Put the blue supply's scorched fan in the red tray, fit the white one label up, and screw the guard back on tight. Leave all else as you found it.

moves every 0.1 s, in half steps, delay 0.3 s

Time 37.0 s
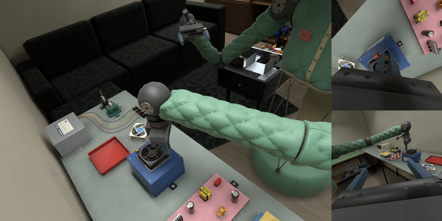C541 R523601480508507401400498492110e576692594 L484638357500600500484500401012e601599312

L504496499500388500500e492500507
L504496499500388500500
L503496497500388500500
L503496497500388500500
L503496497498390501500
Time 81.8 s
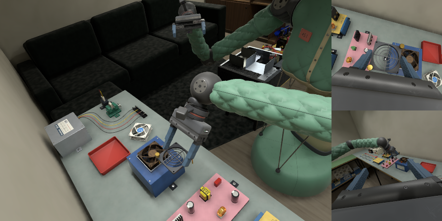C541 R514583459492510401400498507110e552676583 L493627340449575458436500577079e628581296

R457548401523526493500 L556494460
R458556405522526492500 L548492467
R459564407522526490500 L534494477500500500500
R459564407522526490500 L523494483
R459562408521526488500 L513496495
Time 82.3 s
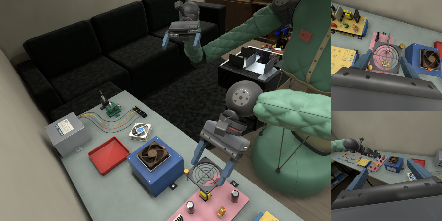C541 R502587431470528409405499531110e535666562 L512626325449575458436500577079e651583287

R460564410519526489500
R461562408517524489500
R462560410515522490497
R464558409514522491500e502496397
R463558407512522491495
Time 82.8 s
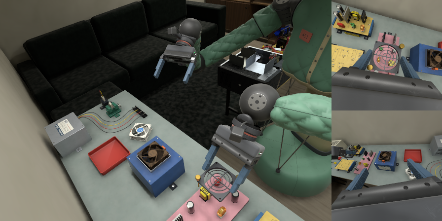C541 R491604405454547425414500552110e529662538 L518626321450575458436500577079e658584285

R463556407508520493500
R466554414506518493500 L501496502
R471550423504516494500e506486425
R475542433503514497500e491464448
R478532446503512497500e484452468
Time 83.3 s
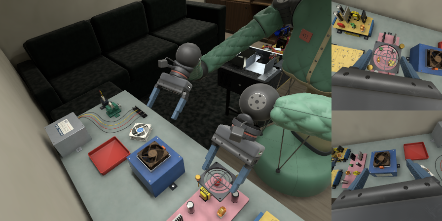C541 R481618382446559439425500566105e529660514 L518626321450575458436500577079e658583285

R481524460503510497497e484452474
R488518468501506497500e488462479
R492514478499504498500e493474481
R497506491e497488486
R500498500500500500500
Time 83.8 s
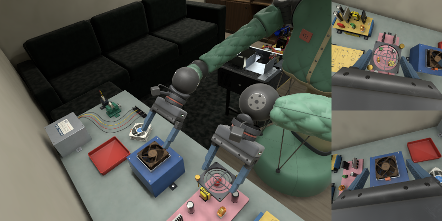C541 R473630363441563450435500576105e526650502 L518626321450575458436500577079e657583285

R503496503
hold
hold
hold
hold
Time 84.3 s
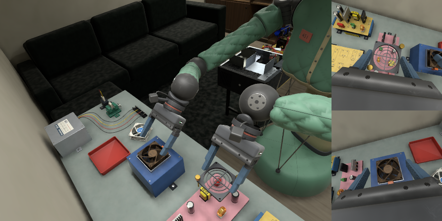C541 R472632360441564451436500577102e525647501 L518626321450575458436500577079e657583285

hold
R501494504 L500494506
hold
R501494504
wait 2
R494514496
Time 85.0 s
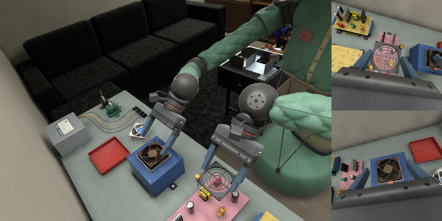C541 R472632360441564451436500577102e525647501 L518626321450575458436500577079e657583285

R488532492500500500496
R490540491
R494534496
R500524500
R501516504
hold
R501498502500500500497
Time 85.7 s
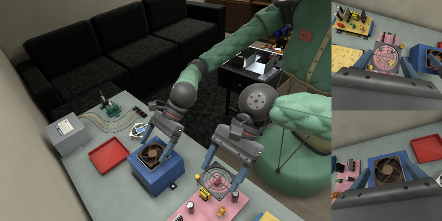C541 R470640357441564451436500577098e526649500 L518626321450575458436500577079e657583285

R501496502500500500474
hold
hold
hold
hold
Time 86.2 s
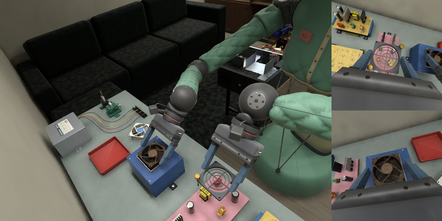C541 R470642358441564451436500577094e527651501 L518626321450575458436500577079e657583285

R501496502500500500491
hold
hold
R501476504
R494460507
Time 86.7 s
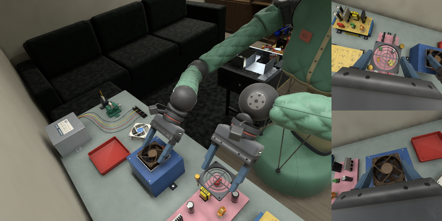C541 R470642358441564451436500577079e527651501 L518626321450575458436500577079e657583285

R468462516
R437480530
R409490542
R396494547
R389498552
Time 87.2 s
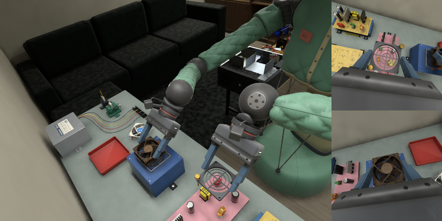C541 R465637359441564451436500577079e525647501 L518626321449575458436500577079e657583285

R391504551
R397518549
R405532544
R418542539
R432544534
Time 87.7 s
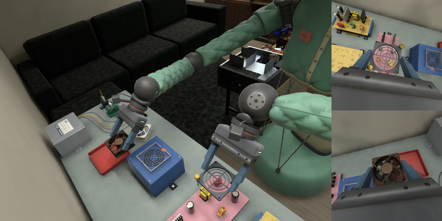C541 R440637370441564451436500577079e522642507 L518626321450575458436500577079e657583285

R455542523
R473540514
R488534509
R496526506
R501514504
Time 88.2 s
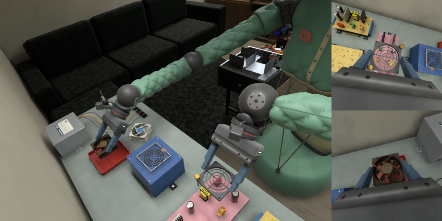C541 R418650379441564451436500577079e521641509 L518626321450575458436500577079e657583285

R503502501
hold
hold
R508510504
R512522504
R508528504
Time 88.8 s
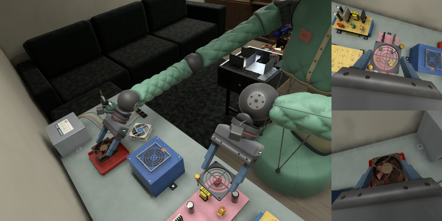C541 R417655380441564451436500577079e522643509 L518626321450575458436500577079e657583285

R503522503
R503518501
R503512501500500500514
hold
hold
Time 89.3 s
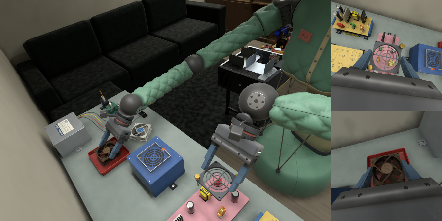C541 R418660380441564451436500577079e523647510 L518626321450575458436500577079e657583285

hold
hold
hold
R501470504
R503442503500496500500
R512426508501480497500
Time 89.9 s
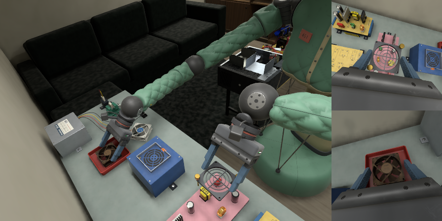C541 R418663380441564451436500577093e523647509 L518626321450575458436500577079e657583285

R523434517504460494503e486468509
R533458526510442492500e490476512
R541486530512430491500
R542498531514424493500
R542498533515424494500
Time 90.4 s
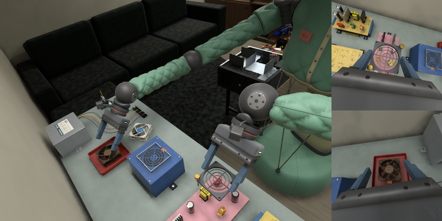C541 R421650382450566444426500567093e521642513 L518626321449575458436500577079e657583285

R545498534516424496500
R544500539515424499500
R543498542515424501503
R541500542516424503504
R539498543515424505500e497454441
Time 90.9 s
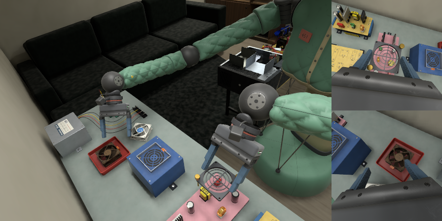C541 R431649389495576436400499507096e518635516 L518626321450575458436500577079e658583285

R539500543515424507500e501458440
R538498544514426510500
R533498543512432510500
R528496541508438510500
R523500534507446508500
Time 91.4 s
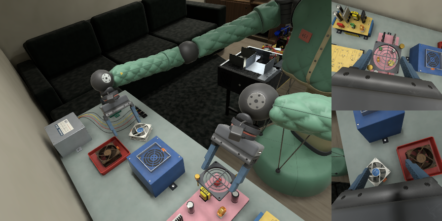C541 R442650399531585457419499441100e517626509 L518626321450575458436500577079e657583285

R519500527505456509500
R516500520503464507503e497472482
R510510515501476504500e500478483
R506516511501488502500
hold
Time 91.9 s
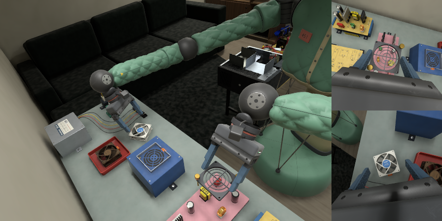C541 R449651409539591484464500407100e516620507 L518626321450575458436500577079e657583285

R501504504
hold
hold
hold
R503496503
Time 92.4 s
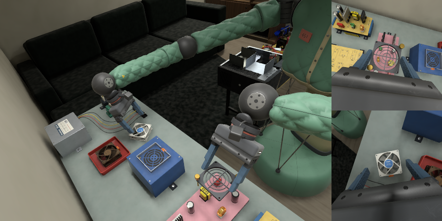C541 R449653410539591488472500404103e515618509 L518626321450575458436500577079e657583285

R504500500500500500496
R513516495499502496500
R522532490497504493497
R518540491497504493500
R511538496
R506528500499500498500
R505520502
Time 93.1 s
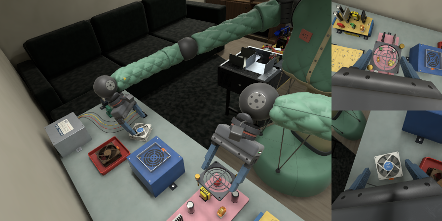C541 R452657409542590487470500404098e516621509 L518626321450575458436500577079e657583285

hold
hold
R501496502500500500474
hold
hold
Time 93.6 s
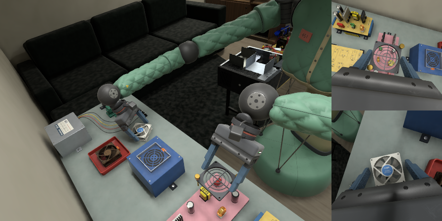C541 R453665408543589486470500405098e517625508 L518626321450575458436500577079e657583285

hold
hold
hold
R503476503500500500490
R504454500500504500500
R508430486498518501500
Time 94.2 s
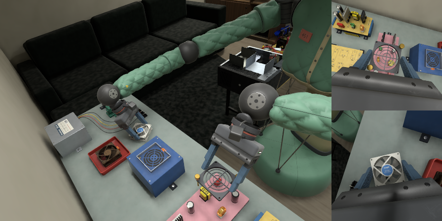C541 R453665408544589486470500405079e517625508 L518626321450575458436500577079e657583285

R512424470498536501500
R518428451500556500500
R524444438500570500500
R524452433500576500500
R522450434498578501500e504514492
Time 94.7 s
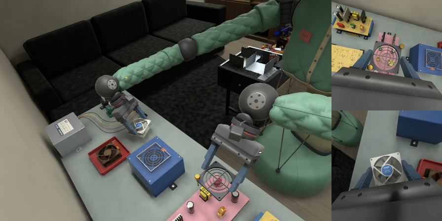C541 R454655406542589482461500408079e516621510 L518626321450575458436500577079e657583285

R523452436497576499500
R521458437497576499500
R521468437500578500500
R522478438500578500500
R522486438498580501500
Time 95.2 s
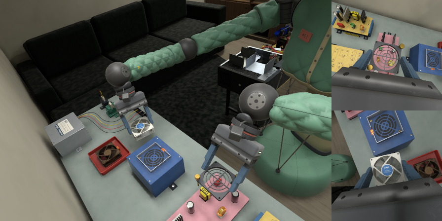C541 R460639387519589459410500457079e515623512 L518626321450575458436500577079e657583285

R521494441498578501500e509502450
R519496448500572500500e512502440
R520496452499570498500
R518494457498562501500
R516496464500552500500
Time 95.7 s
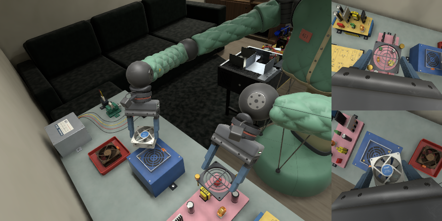C541 R465635370488589456404500527079e516622507 L518626321450575458436500577079e657583285

R512502476500540500500
R510508481500530500500
R505514492500518500500
R504514499
R501506504
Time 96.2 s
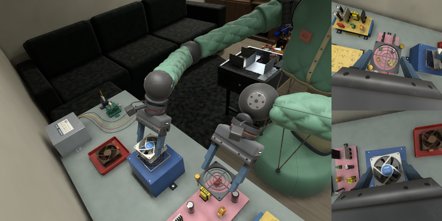C541 R469635359468589468430500571079e519620494 L518626321449575458436500577079e657583285

hold
hold
R503498501
R503504501
R501508502
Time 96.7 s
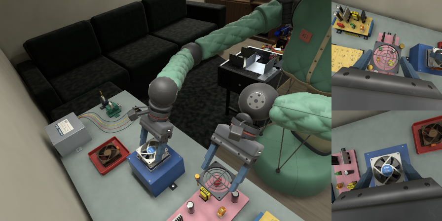C541 R469639357465589471436500576079e519621492 L518626321450575458436500577079e657583285

R501506504498502501500
R501506504
R501506504500500500500
R501510502
R503508501
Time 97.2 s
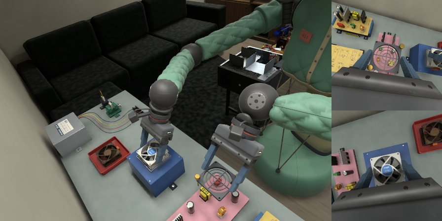C541 R469641357465589470436500577079e520622492 L518626321450575458436500577079e657583285

R503504501
hold
hold
R503498503500500500517
hold
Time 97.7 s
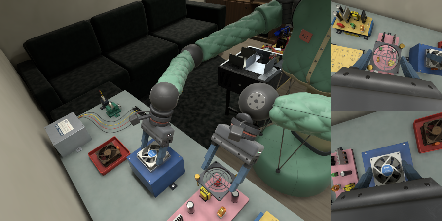C541 R469643357465589471436500577079e520623493 L518626321450575458436500577079e657583285

hold
R501498502
hold
hold
R505482507
R511460511
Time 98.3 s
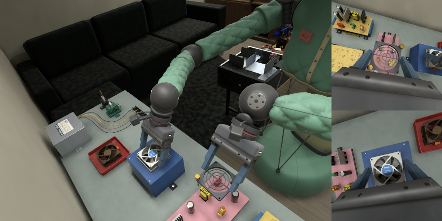C541 R469643357465589471436500577096e520624493 L518626321450575458436500577079e657583285

R506442528497500503503
R498436552494500507500
R484440578489498511505e485506568 L490496512
R473450593487498516500e486518588 L470496528
R466460602487498516503 L448498545
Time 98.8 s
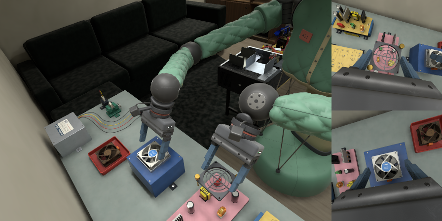C541 R470635360463588470436500577096e519621495 L518626321449575458436500577079e657583285

R466462602487498516500 L434500557e409494530
R469462599485498516500 L423500563e398496536
R472464591487498516500 L417500569e392498542
R475464582489500515504 L416500572e388498550
R478468572490500512500 L417500569e394504552
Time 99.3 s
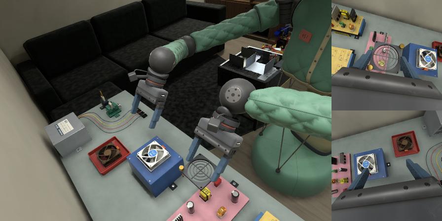C541 R463624385453578459435500576104e514623521 L506626331450576458436500577079e645582288

R481474563491498510500 L422500565e401504554
R485478552493498509500 L429500561
R489484540494500507500 L439498553
R492484529495500504500 L448498545
R496488518497500503500 L456500538
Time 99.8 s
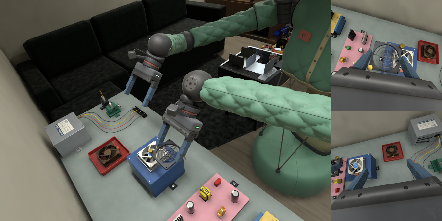C541 R456616405445567451434500575108e515625544 L483627348450576458436500577079e619580300

R501494508 L469506526
L481510518
L493512509
L501508502
L502502499
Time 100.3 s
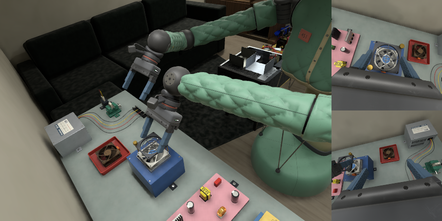C541 R454614410443564449434500575108e516626551 L471629358450575458436500577079e605581310

L503498501
hold
hold
hold
hold
hold
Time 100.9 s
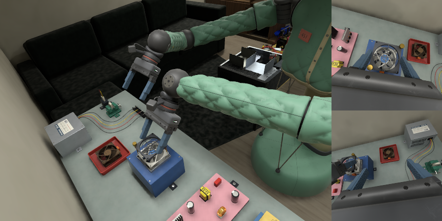C541 R454614410443564449434500575108e516626551 L470631359450575458436500577079e603582311

R502498499 L504496499
hold
hold
R503496501
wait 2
L503498501
L503500501
L503502501
L501502502
L501504502
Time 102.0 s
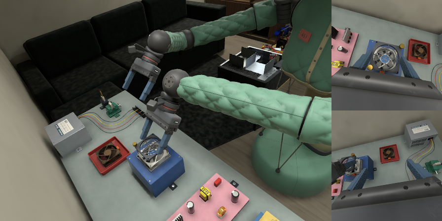C541 R454614410443564449434500575108e516626551 L471631358450575458436500577079e604582311

L503504501
L503506501
L503504501e488506509
L501502502
hold
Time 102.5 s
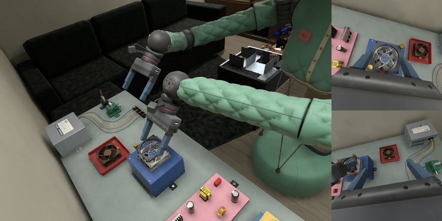C541 R454614410443564449434500575108e516626551 L471633358450575458436500577079e604583311

L503498501
hold
hold
hold
L501500502
L501504502
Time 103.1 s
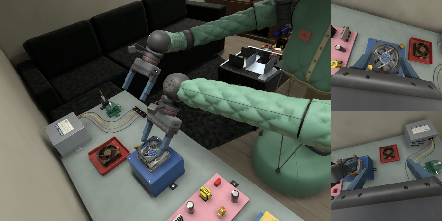C541 R454614410443564449434500575108e516626551 L471634358450575458436500577079e604583311

L501510502
L503512501
L503514501
L503514501
L503510501
hold
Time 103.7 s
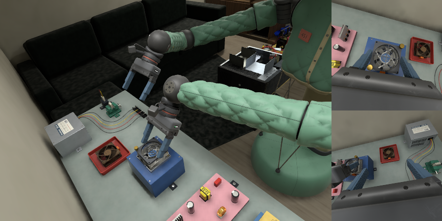C541 R454614410443564449434500575108e516626551 L471637358450575458436500577079e603584311

hold
hold
L501498502500498500517
hold
hold
hold
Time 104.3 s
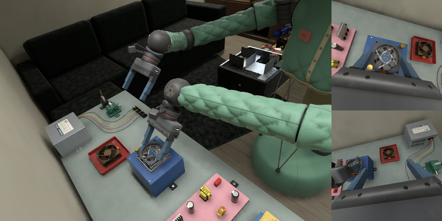C541 R454614410443564449434500575108e516626551 L471639358449575458436500577079e603585311

hold
hold
L503482501
L503458501
L508446499506492493487
L520454497517478483500
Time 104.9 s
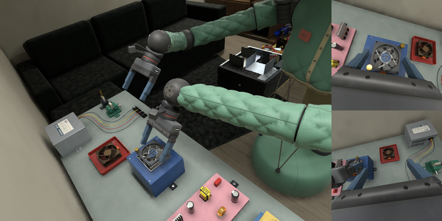C541 R454614410443564449434500575108e516626551 L470639358450575457435500576096e603586311

L528472496529466474469e474492522
L533490496536458470500
L533498498540454470482
L534502500543456473500
L532500501543458478487
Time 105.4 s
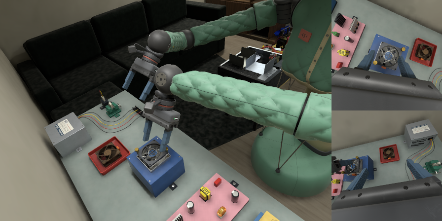C541 R454614410443564449434500575108e516626551 L475630357468587462423499564065e602581313

L528500500539462483500
L522506502532466488494
L514520503523470493500
L508530504514476497500
L503528501506484500500
